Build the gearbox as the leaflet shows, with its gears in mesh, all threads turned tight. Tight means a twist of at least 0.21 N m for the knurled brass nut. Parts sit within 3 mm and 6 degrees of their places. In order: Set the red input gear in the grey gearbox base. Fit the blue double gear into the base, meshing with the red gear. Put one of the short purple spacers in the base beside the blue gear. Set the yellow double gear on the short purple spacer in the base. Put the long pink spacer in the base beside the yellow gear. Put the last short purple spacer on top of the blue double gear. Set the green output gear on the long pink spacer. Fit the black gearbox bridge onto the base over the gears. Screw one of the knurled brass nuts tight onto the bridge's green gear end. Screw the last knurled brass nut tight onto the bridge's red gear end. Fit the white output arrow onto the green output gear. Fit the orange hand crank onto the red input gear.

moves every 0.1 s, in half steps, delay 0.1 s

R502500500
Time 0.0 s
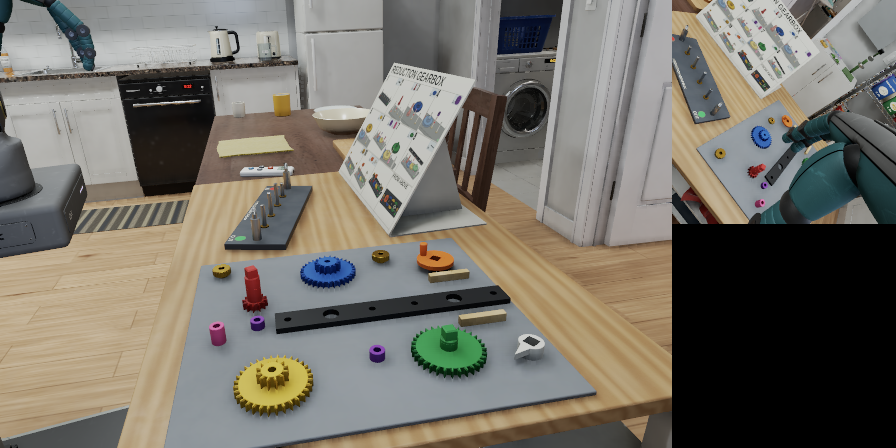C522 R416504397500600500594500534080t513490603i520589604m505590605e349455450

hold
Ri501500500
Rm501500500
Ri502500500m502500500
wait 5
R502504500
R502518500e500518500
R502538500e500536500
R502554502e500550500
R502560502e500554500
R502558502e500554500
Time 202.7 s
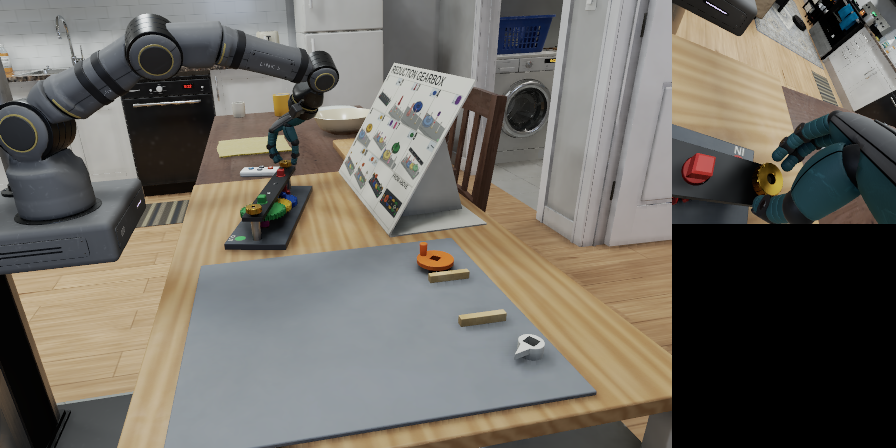C522 R470567515501600501409501540033t512516605i520562605m506563606e425508474

R498500498498450502500
hold
R500500498
hold
hold
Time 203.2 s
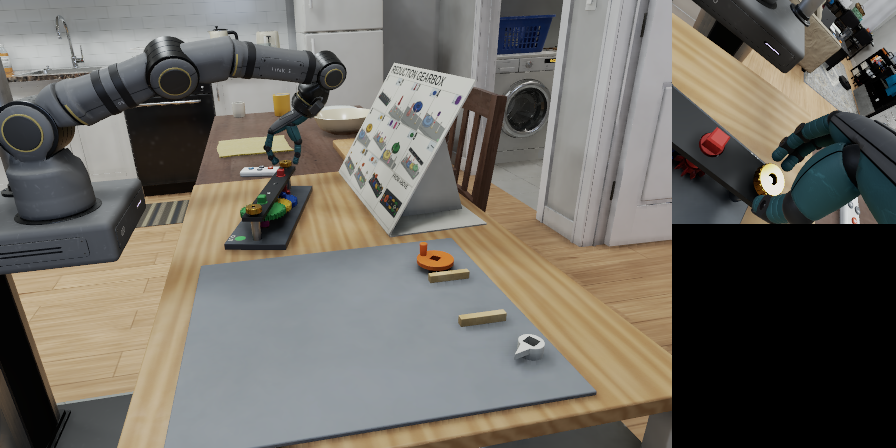C522 R470567515500600500402500519033t512516605i520562605m506563606e426513479

hold
R500502498t500505500i500496500m500494499
R500506498500502500500
R500506498500504500500t500505500i500496500m500494500
Rt500505500i500496500m500495500
R500500498500504500500t500499500i500496500m500501500
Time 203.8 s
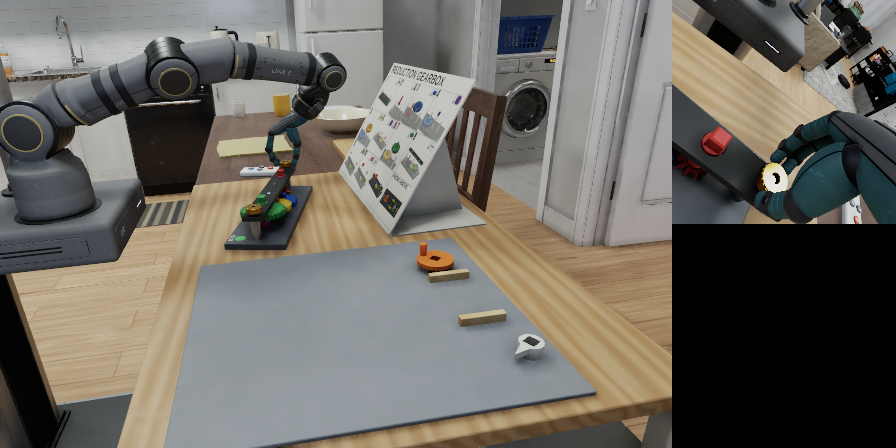C522 R469568515500600500402500521024t513520605i520558605m506557605e426513479

R500500498500504500500t500499500i500496500m500501500
R500500498500504500500t500502499i500501500m500499499
R502500500500506500500t501510498i500498499m500495499
R502500500500522500500t501515496i499495498m499492497
R500500500500542500500t501512497m499493498
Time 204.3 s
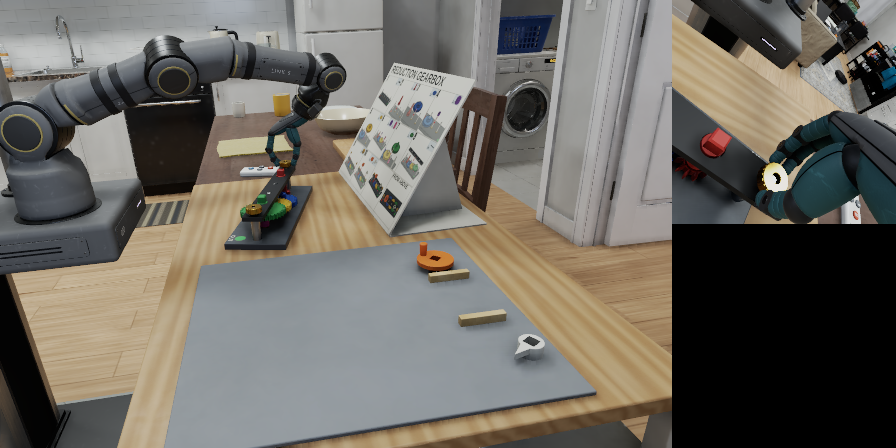C522 R470568515500600500404500526022t513522604i520556605m506557605e426512478

R500498498500576500500t501513497i499494499m499492498
R500498498500606500500m500493498
R500498498500626500500e447402432
R500498500500634500500t501514496i499493498m500493497
R500498500502636500500t502517495i499492498m500492497
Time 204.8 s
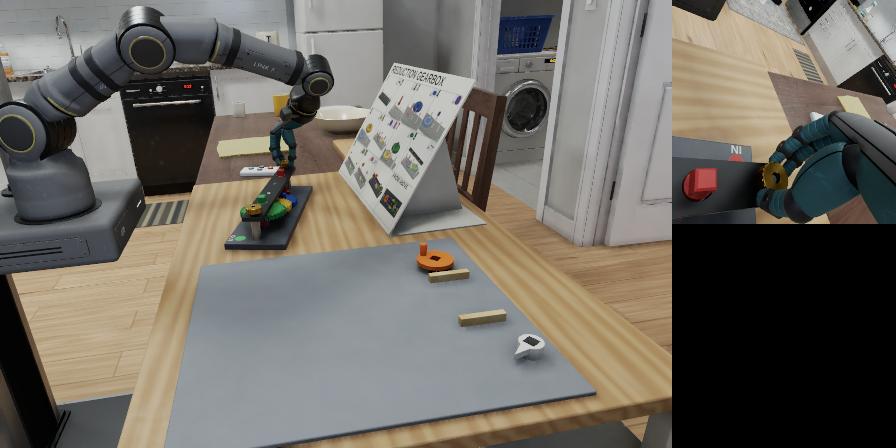C522 R470568515500600499446501584021t512522604i520555605m505555605e418496465

R500498498502638500500t502519495m500491497
R500498498502638500500t502519494m500492497
R500498498500636500500
R500500498500636500500
R500500498498632498500
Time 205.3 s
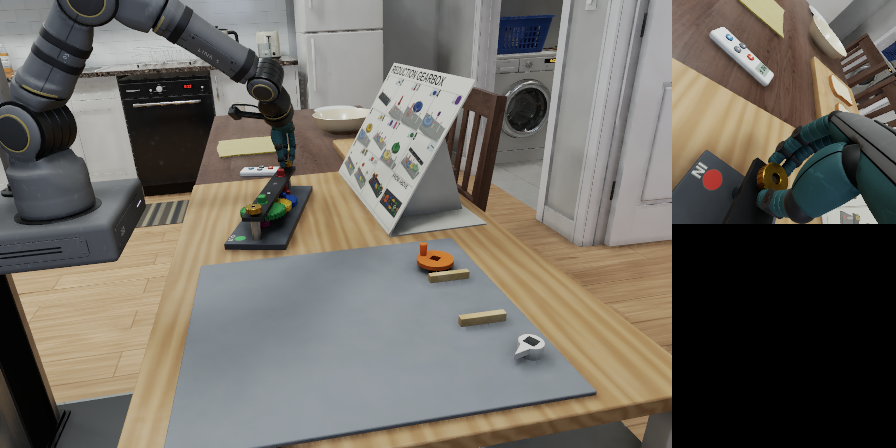C522 R469568515499600500543501590020t511522604i520555605m505555605e401479464

R500500498500612498500
R500498498500590498500
R500498500500574498500
R500500500500568498500t503517495i498491497m499490496
R500500500500568500500e459502579
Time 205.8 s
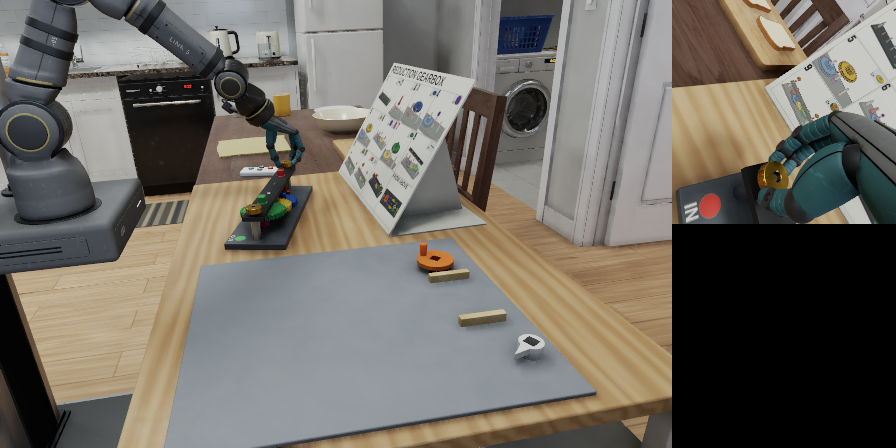C522 R469569515499600500591501542020t512523604i520556605m505556605e389474478

R500500500498568500500
R502498500498570500500e462516585
R502498500496576498500
R502498498496594498500
R502496500496614498500
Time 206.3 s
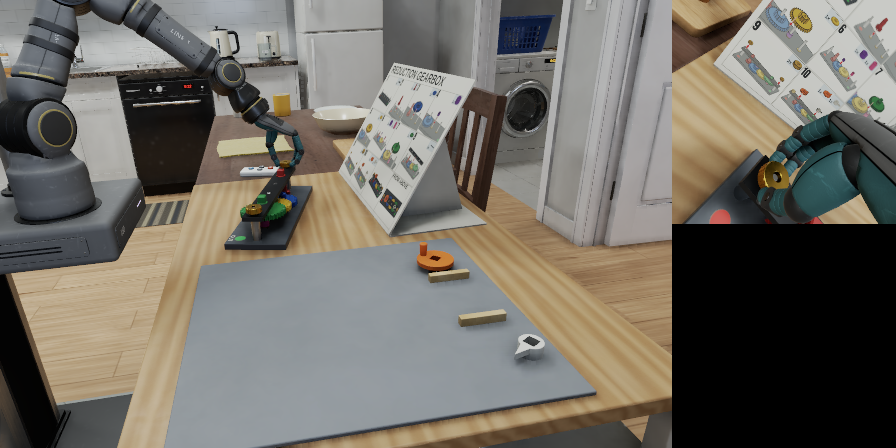C522 R469569515499600502599502488020t513523604i520556605m505556605e381478496

R502496500496628498500
R502496500496634498500
R502496500496636498500
R500498500496636498500
R500498500498636500500
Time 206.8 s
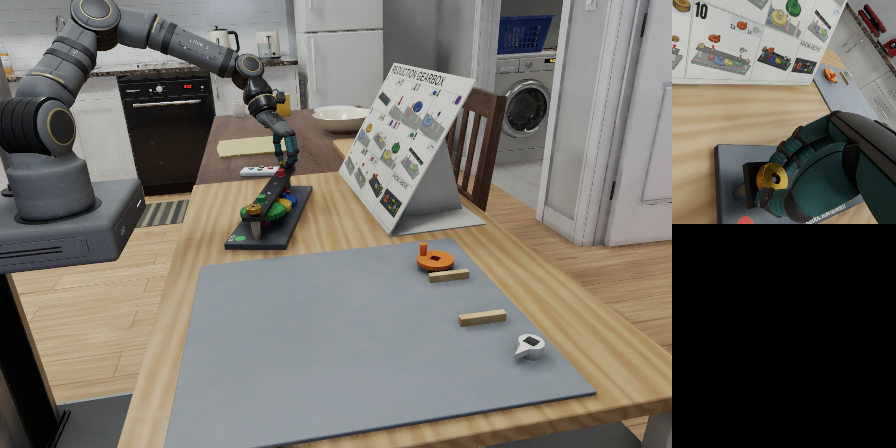C522 R470568515500600501546501411020t512522604i519555605m505555605e383496516

R500498500498636500500
R500498500498636502500
R500498498498624502500
R500498498500586502500
R500498498500544502500
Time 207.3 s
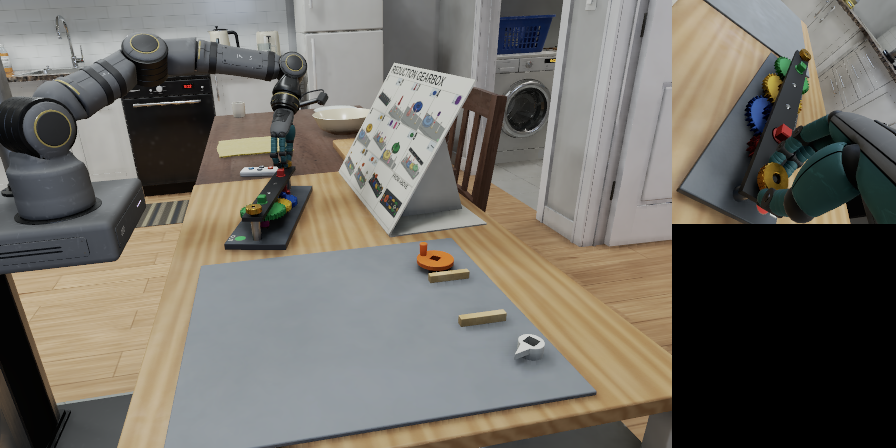C522 R470568515501600500457500410020t512522604i519555605m504555605e405513514

hold
hold
hold
Rt502517495i499492498m500492497
R500496498500498500500t501508498i500496499m500496499
R500496498500494500500t500499500i500501500m500500501
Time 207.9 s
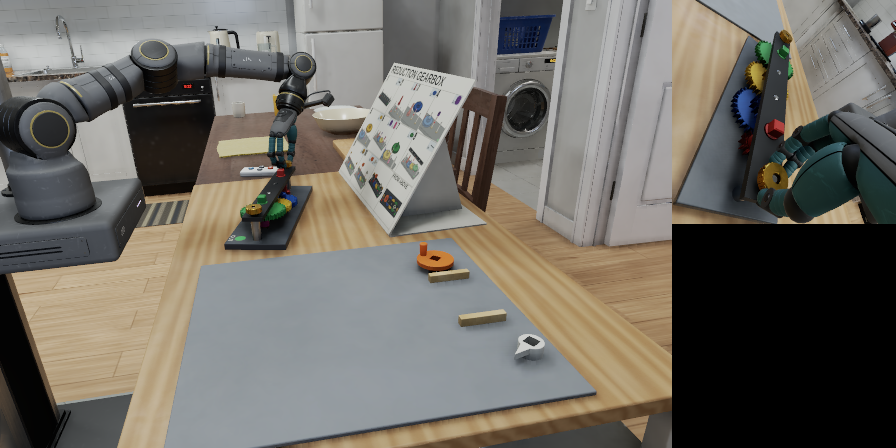C522 R470568515500600500451500413020t512522604i520556605m504555605e407514513

R500494498500482500500m500501500
R500492498500468500500t500499500i500502500m500502499
R500492500500442500500t500498500i500502500m500502499
R500494500500416500500t500497500i500503500m500503500
R500498498500390500500t500495500i500505500m500505500
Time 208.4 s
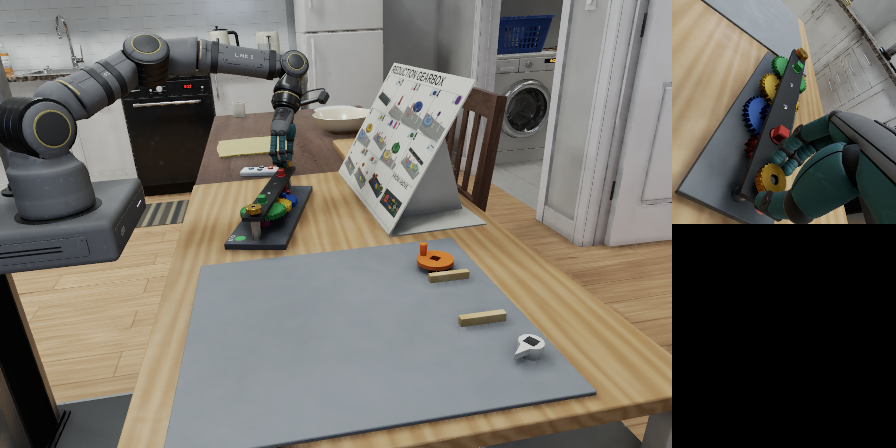C522 R470568515500600500479500402027t512519605i520559605m504558605e399509516

R500498498500372500500t501497500m501504500
R500498498498362500500i500502500
R498498498498360500500
R498500498498358500500
R498502498500358500500
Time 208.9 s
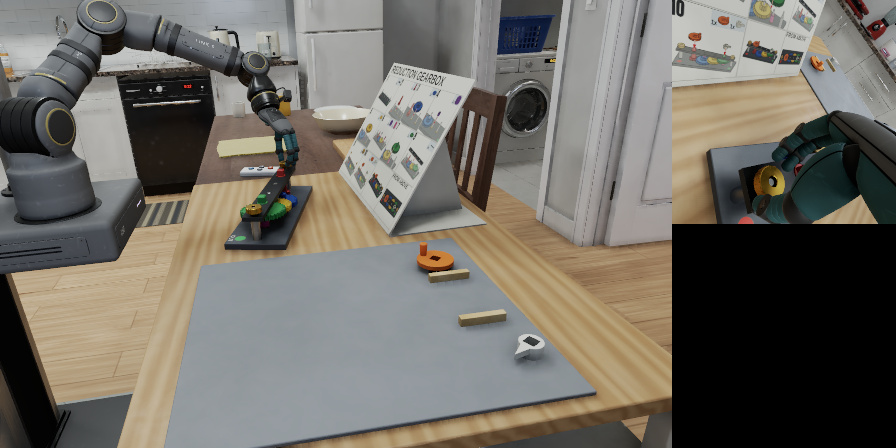C522 R470567515499600500569500427033t513516605i520562605m505562605e380490512

R498502498502358500500
R498502500502362500500
R498498500502382500500
R500496500502404498500e537464393
R502492500502422498500
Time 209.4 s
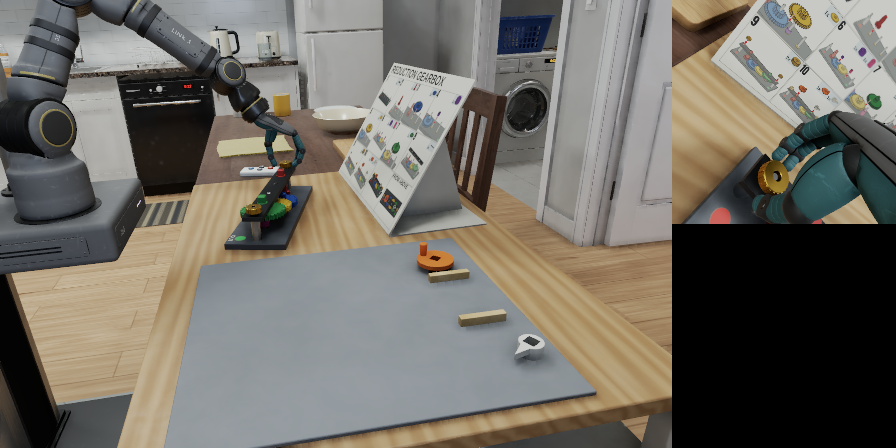C522 R469568515499600499598502518033t513516605i520562605m505562605e383476489

R504494498502430498500
R504494498502430498500e538496417
R504494498502426500500
R504494500502424500500
R504494502504416500500
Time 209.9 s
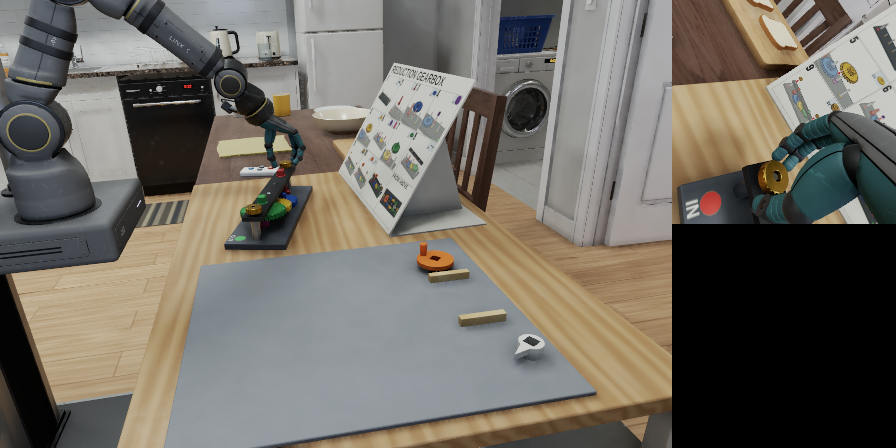C522 R469568515500600498579502561033t513516605i520562605m505562605e392475473

R504494502504396502500e560528444
R504494502504376502500
R504496500504364502500
R502498498504360502500
R502498496502358502500
